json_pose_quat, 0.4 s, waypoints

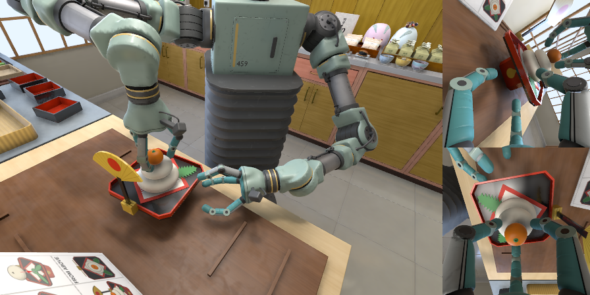R 417 -290 165, 0 0 -100, 35 -94 1, 55, tips 0 -36 147, 31 18 146, -31 18 147. L 449 -170 75, -2 -99 -17, -2 -17 99, 74, tips 0 46 147, 39 -22 147, -39 -22 147. Base. Camera 816 -183 515, -77 10 -63, 8 100 5
{"right": {"position": [0.417, -0.290, 0.165], "rotation": [0.003, 0.984, 0.177, 0.002], "gripper": 0.055, "thumb": [0.000, -0.036, 0.147], "index": [0.031, 0.018, 0.146], "middle": [-0.031, 0.018, 0.147]}, "left": {"position": [0.449, -0.170, 0.075], "rotation": [0.645, 0.764, -0.014, 0.000], "gripper": 0.074, "thumb": [0.000, 0.046, 0.147], "index": [0.039, -0.022, 0.147], "middle": [-0.039, -0.022, 0.147]}, "base": [0.000, 0.000, 0.000]}

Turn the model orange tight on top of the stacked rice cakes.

{"right": {"position": [0.417, -0.291, 0.165], "middle": [-0.031, 0.018, 0.146]}, "left": {"position": [0.468, -0.176, 0.085], "rotation": [0.517, 0.852, -0.087, 0.005], "gripper": 0.079, "thumb": [0.000, 0.048, 0.146], "index": [0.041, -0.024, 0.146], "middle": [-0.041, -0.023, 0.147]}, "base": [0.000, 0.001, 0.000]}
